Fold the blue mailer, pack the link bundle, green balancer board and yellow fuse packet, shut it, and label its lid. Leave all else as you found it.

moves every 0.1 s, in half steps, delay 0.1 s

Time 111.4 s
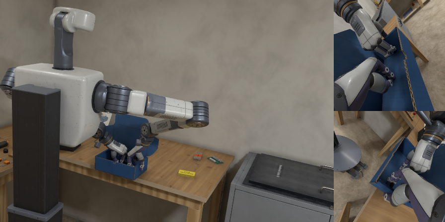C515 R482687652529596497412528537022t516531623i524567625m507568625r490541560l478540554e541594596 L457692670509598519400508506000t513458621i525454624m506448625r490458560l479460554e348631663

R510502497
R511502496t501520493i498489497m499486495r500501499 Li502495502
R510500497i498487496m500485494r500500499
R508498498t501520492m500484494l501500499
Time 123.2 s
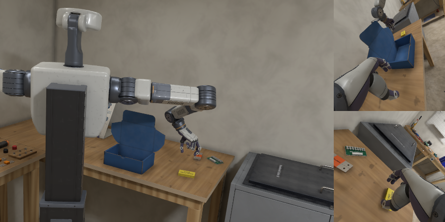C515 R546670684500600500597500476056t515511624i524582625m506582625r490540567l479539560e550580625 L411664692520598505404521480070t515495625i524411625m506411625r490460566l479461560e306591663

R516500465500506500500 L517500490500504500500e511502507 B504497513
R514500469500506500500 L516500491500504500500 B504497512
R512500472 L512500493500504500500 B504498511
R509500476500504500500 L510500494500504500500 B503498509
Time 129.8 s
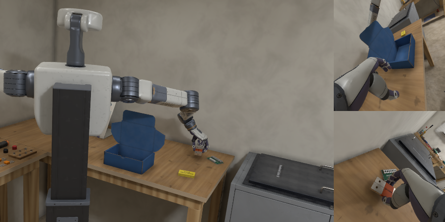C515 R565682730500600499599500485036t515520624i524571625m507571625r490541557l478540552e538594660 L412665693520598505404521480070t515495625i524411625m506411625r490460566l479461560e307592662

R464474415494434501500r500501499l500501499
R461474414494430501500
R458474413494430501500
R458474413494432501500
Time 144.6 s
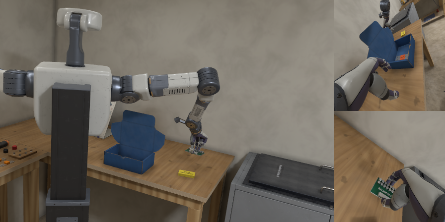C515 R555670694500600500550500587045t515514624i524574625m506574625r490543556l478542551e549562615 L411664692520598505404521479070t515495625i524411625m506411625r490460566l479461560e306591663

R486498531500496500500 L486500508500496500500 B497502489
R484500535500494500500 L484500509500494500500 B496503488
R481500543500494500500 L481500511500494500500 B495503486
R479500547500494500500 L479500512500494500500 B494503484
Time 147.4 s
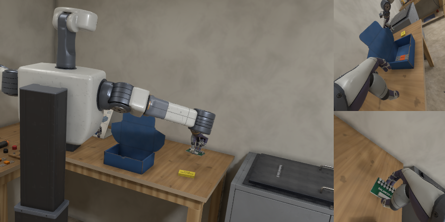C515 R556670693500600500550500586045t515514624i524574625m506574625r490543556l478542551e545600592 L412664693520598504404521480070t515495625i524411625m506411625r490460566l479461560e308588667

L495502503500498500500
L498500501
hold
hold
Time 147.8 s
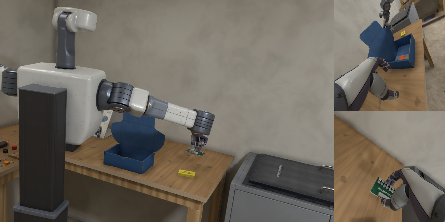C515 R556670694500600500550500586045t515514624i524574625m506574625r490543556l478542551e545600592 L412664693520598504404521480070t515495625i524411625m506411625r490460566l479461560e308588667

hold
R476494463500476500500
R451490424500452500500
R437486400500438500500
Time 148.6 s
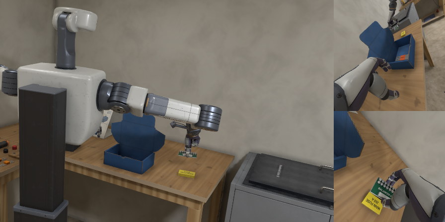C515 R540667670501600500499500600045t515514624i524574625m506574625r490543556l478542551e549586569 L412664693520598504404521480070t515495625i524411625m506411625r490460566l479461560e308588667

R422492439499440503500
R417494461500442500500
R412496480500444500500
R401500505498446501500
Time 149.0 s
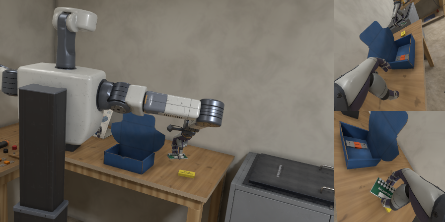C515 R525665659501600500460500592045t515514624i524574625m506574625r490543556l478542551e549583565 L412664693520598504404521480070t515495625i524411625m506411625r490460566l479461560e308588667

R395504522498448501500
R391506539498450501500
R389506549501452502500e490556587
R388506554501452502500
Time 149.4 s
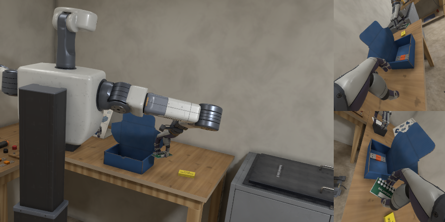C515 R507666663501600500434501575045t515514624i524574625m506574625r490543556l478542551e548591574 L412664693520598504404521480070t515495625i524411625m506411625r490460566l479461560e308588667

R388506554500452500500
R387506552500452500500
R392506549500456500500m499493499
R430504531500472500500
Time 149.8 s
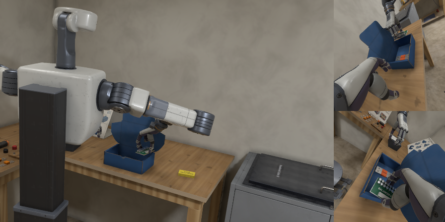C515 R482667675500600500411500545045t515514624i524574625m506574625r490543556l478542551e541605599 L412664693520598504404521480070t515495625i524411625m506411625r490460566l479461560e308588667

hold
hold
R502498496501500502500
hold
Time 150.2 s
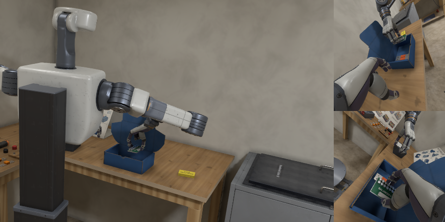C515 R476668678500600500407500537045t515514624i524574625m506574626r490543556l478542551e540606602 L412664693520598504404521480070t515495625i524411625m506411625r490460566l479461560e308588667

hold
hold
hold
hold
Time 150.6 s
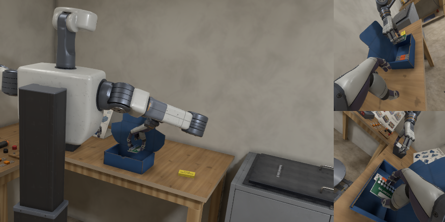C515 R476668678500600500407500537045t515514624i524574625m506574626r490543556l478542551e540606602 L412664693520598504404521480070t515495625i524411625m506411625r490460566l479461560e308588667

R502498499
hold
hold
hold
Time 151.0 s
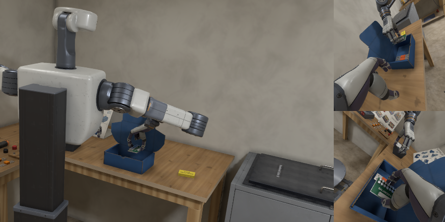C515 R476668678500600500407500537045t515514624i524574625m506574626r490543556l478542551e540606602 L412664693520598504404521480070t515495625i524411625m506411625r490460566l479461560e308588667

R502532503
R505566504
R505586504e484530509
R506580506e484528509
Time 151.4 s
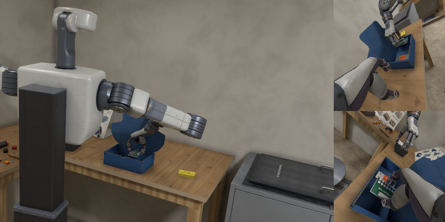C515 R477678678500600500407500537045t515514624i524574625m506574626r490543556l478542551e538610603 L412664693520598504404521480070t515495625i524411625m506411625r490460566l479461560e308588667

R503566505e486524508
R502552503
R500538500
R500530500t501511499i500494499m500495499
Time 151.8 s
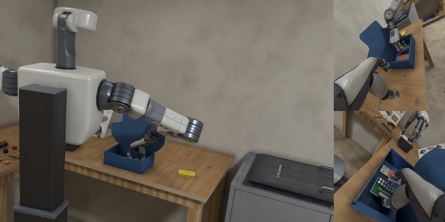C515 R477689679500600500407500537045t515514624i524574625m506574626r490543556l478542551e535615604 L412664693520598504404521480070t515495625i524411625m506411625r490460566l479461560e308588667

R500518500t500504500i500498500m500498500
Rt500499500i500501500m500501500
Rt500497500i500503500m500503500
Rt500495500i500505500m500505500
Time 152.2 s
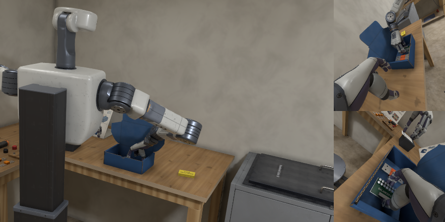C515 R477692679500600500407500537048t515512624i524576625m506575626r490543556l478542551e535616605 L412664693520598504404521480070t515495625i524411625m506411625r490460566l479461560e308588667

Rt500491500i500512500m500513500r500498504l500499504
Rt500495500i500509500m500510500l500499503
Rt500499500r500498507l501498505
Rr500500504l500500503
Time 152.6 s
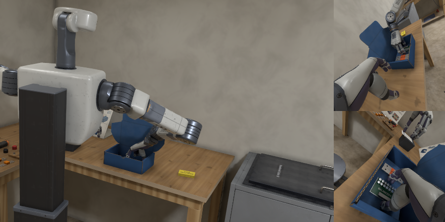C515 R477692679500600500407500537065t515506624i524586625m506586626r490541560l478540554e535616605 L412664693520598504404521480070t515495625i524411625m506411625r490460566l479461560e308588667

Rr500500504l500501503
Rl500500502
Rr500500502
Rr500500502
Rl500500501
R499478498r500499501
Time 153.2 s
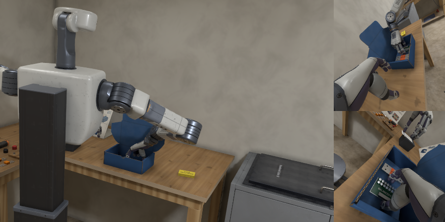C515 R477692679500600500407500537064t515507624i524586625m506587626r490541565l478540558e535616605 L412664693520598504404521480070t515495625i524411625m506411625r490460566l479461560e308588667

R499436494l501500501
R506404490500504500500t500499500i500502500m500501500l501499501
R515402482500508500500
R539418472500514500500
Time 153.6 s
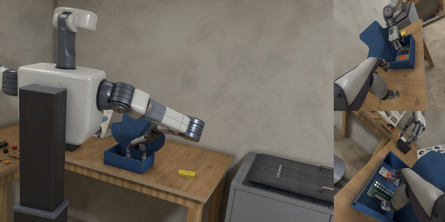C515 R478679678500600500408500539065t515507624i524587625m506587626r490540566l479539559e539609601 L412664693520598504404521480070t515495625i524411625m506411625r490460566l479461560e308588667

R568438462498524501500
R595458452498534501500
R612474446498542501500
R620484448500546500500
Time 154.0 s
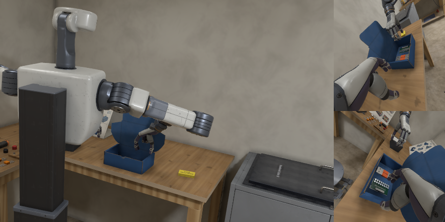C515 R492667670500600500416500555066t515506624i524588625m506587626r490540566l479539559e547598584 L412664693520598504404521480070t515495625i524411625m506411625r490460566l479461560e308588667

R615492458500548500500
R606498471500552500500
R600506485500556500500
R591512498499560498500
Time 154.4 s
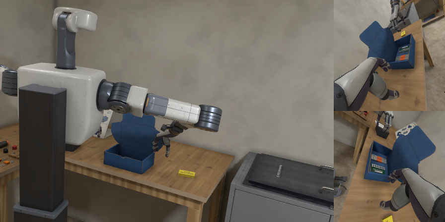C515 R514665662500600500440499580066t515506624i524588625m506587626r490540566l479539559e549587569 L412664693520598504404521480070t515495625i524411625m506411625r490460566l479461560e308588667

R584520509499562498500
R582524517500564500500
R581526520500564500500
R578524522500566500500
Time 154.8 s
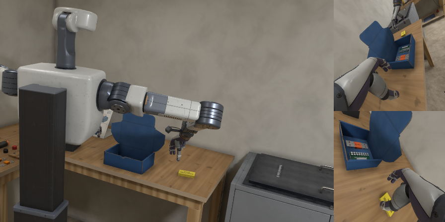C515 R531669664500600500479500598066t515506624i524588625m506587626r490540566l479539559e549586567 L412664693520598504404521480070t515495625i524411625m506411625r490460566l479461560e308588667

R577524520500566500500
R561518517500552500500
R534510510499528498500
hold
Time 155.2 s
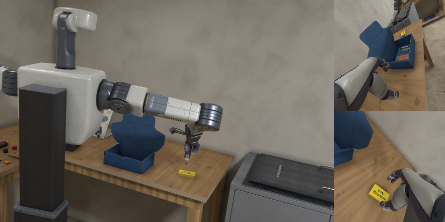C515 R545673667499600500518500598066t515506624i524588625m506587626r490540566l479539559e548589570 L412664693520598504404521480070t515495625i524411625m506411625r490460566l479461560e308588667

hold
R497500499502500499500
hold
hold
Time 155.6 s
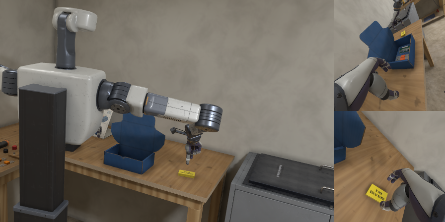C515 R545674667500600500519500598066t515506624i524588625m506587626r490540566l479539559e548589570 L412664693520598504404521480070t515495625i524411625m506411625r490460566l479461560e308588667

R499534503e499510519
R499568505e497526527
R499580505498498501500
R499570503
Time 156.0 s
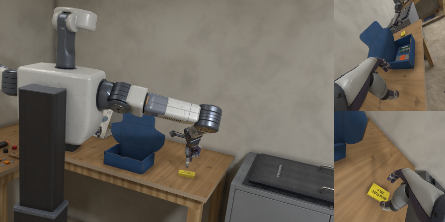C515 R545682668500600500519500598066t515506624i524588625m506587626r490540566l479539559e548593574 L412664693520598504404521480070t515495625i524411625m506411625r490460566l479461560e308588667

R501554502
R500542500
R499522498
R500508500
